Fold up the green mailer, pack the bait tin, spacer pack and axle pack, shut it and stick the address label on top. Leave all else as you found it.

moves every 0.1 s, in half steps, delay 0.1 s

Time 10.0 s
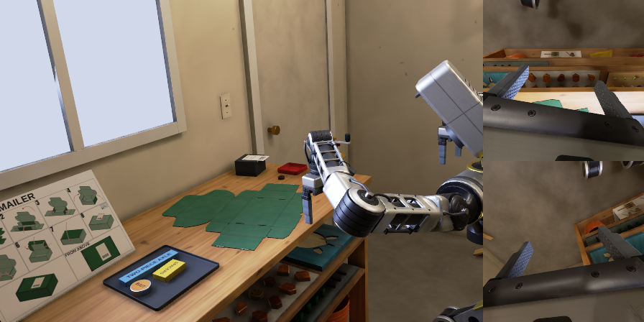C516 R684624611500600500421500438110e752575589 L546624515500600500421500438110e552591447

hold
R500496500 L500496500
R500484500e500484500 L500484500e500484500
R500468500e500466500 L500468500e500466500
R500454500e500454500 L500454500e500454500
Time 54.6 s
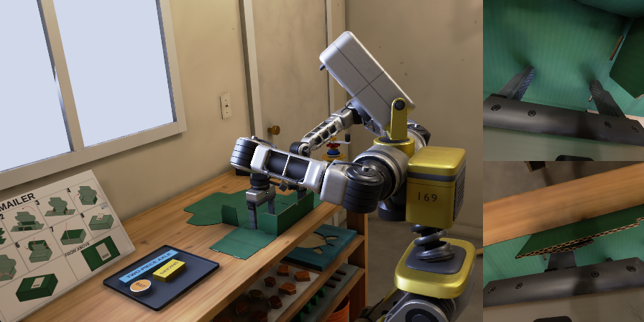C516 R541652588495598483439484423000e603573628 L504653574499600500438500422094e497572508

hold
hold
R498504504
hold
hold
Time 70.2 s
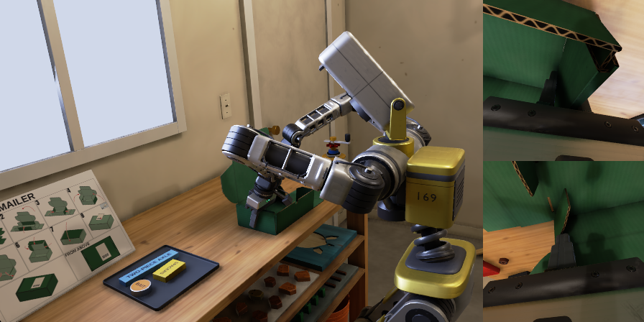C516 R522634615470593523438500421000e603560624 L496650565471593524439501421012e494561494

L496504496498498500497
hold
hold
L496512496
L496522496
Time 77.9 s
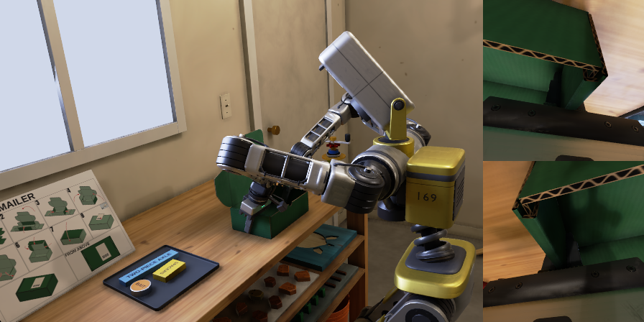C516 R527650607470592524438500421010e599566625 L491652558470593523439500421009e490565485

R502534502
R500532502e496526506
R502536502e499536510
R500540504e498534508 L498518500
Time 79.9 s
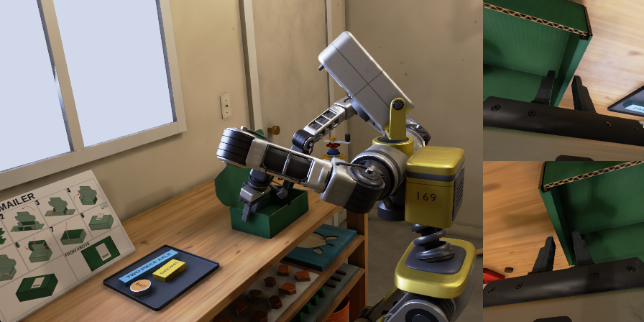C516 R530635605470593524438500421030e606562626 L492638557470593523439500421030e491558481

R524442505458542506500e559498511 L453458443500480496505
R523454511450552505500 L426482428498474494500
R525454515448554505500 L412494421498470494505
R525454515448554507500 L407500417498468494500
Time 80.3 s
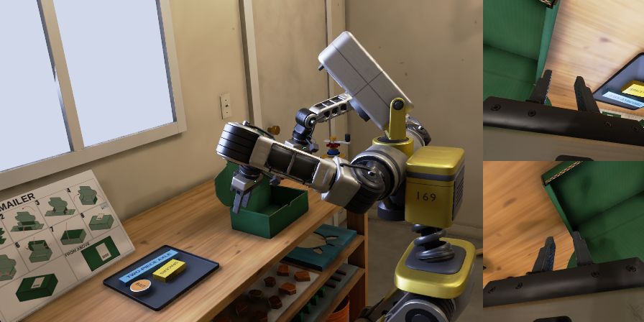C516 R535621606471596507421481442030e618560628 L484627546470593519448501414039e492555467

R525454517448554507500 L406500419498470494506e496538432
R523454517450552505500 L407500417496470494500e497538440
R519452517450552505500 L407502415496468494505e501530450
R517454517450552505500 L409500417498468496500
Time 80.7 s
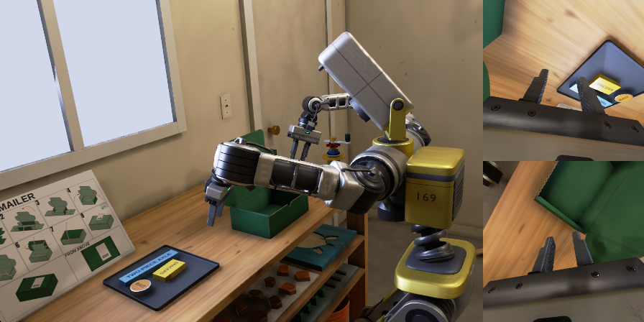C516 R541611609465592483408462488030e631565630 L464627529472595511469502405050e491562452

R513458519448552507503 L408500419498468496505e502530464
R507460520450552507500 L406500419498468496500
R503462524452550505505 L407500417498468494505
R499464526456546505500 L409498417498470494500
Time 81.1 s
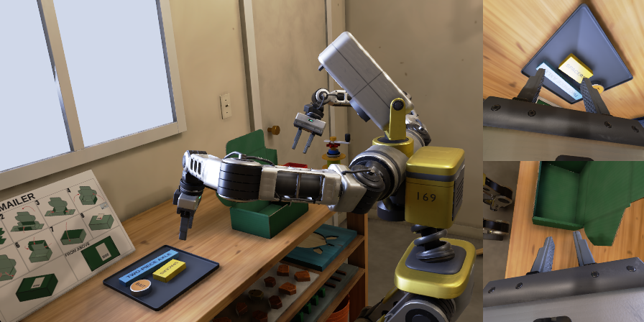C516 R544601613450580467415463538033e642570629 L444627511474596504492502400060e492567445

R490466528460542506506 L409498417498470494505
R482470529462538504500 L408500419498468496500
R476476531462538504506e506500498 L414498425498470496500
R474478531462540504500 L447498453498482498500
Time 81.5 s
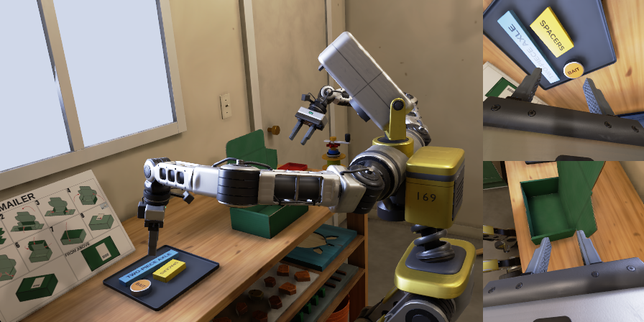C516 R542594619436567462434478572044e646573629 L425627493478598498515501401070e490570447

R476478529466538506500 L481498485
R487488517478524503500 L498500500
hold
R498500500
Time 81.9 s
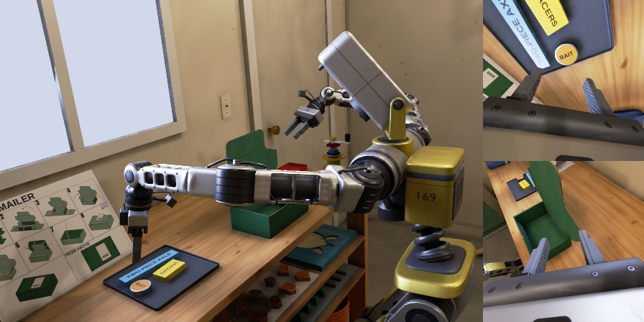C516 R538590625425556465455496589050e648574629 L418626487480598495523500403070e489571450

hold
hold
hold
R500500498
R502498496 L500500498
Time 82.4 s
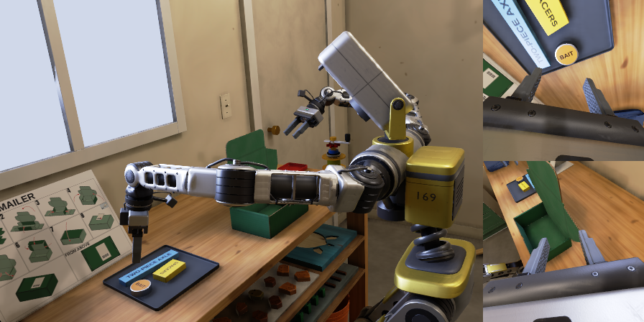C516 R537590625425556465455496589050e647574629 L418626487480598495523500403070e489571450

hold
R502500498
hold
hold
L500534500
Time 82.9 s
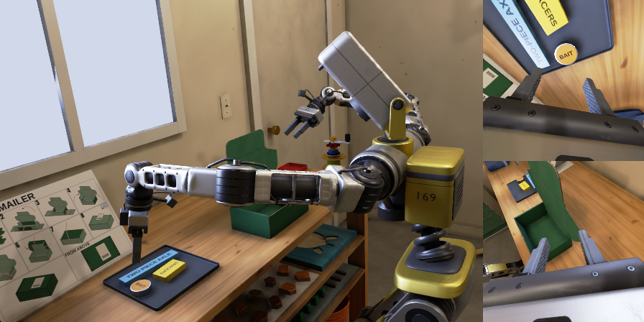C516 R538590624425556465455496589050e648574628 L418626487480598495523500403070e489571449

L498568498
L496584496
L496578498
L500568498
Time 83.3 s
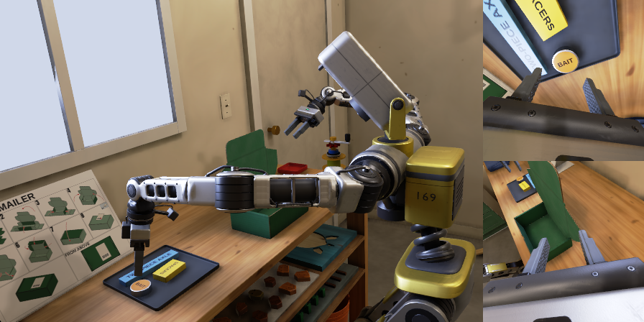C516 R538590624425556465455496589050e648574628 L417638486480598495523500403070e488575449

L500558500
L500538500
L500520500
L500506500
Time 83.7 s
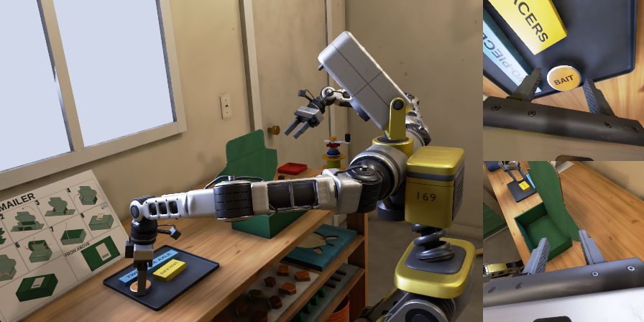C516 R538590624425556465455496589050e648574628 L417650486480598495523500403070e487580450

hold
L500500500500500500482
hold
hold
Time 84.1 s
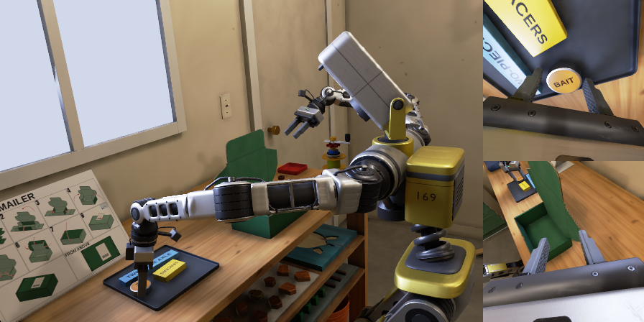C516 R538590624425556465455496589050e648574628 L417651486480598495523500403054e487581450

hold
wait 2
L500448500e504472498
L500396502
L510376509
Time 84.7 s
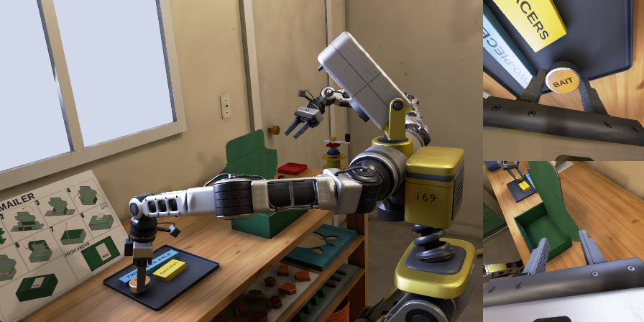C516 R537590624425556465455496589050e648574628 L417644486480598495523500403054e488579450

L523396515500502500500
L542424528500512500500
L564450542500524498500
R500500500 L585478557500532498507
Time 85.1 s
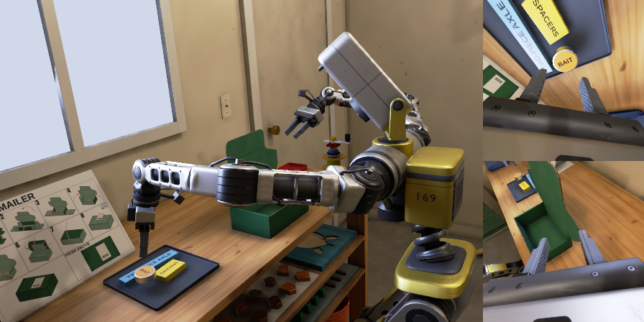C516 R538590624425556465455496589050e648574628 L424624491479598497517500401052e490570447

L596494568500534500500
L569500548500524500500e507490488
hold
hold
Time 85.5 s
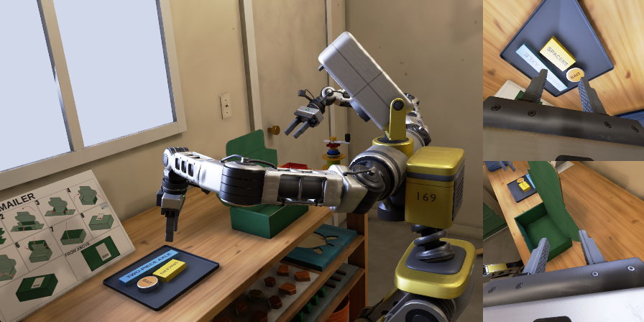C516 R538589624425556465455496589050e648574628 L440622501479598500498500400052e493568442

L494504498500496500506
L475514485500482500500
L452530467500464500506
L438540458500454500500
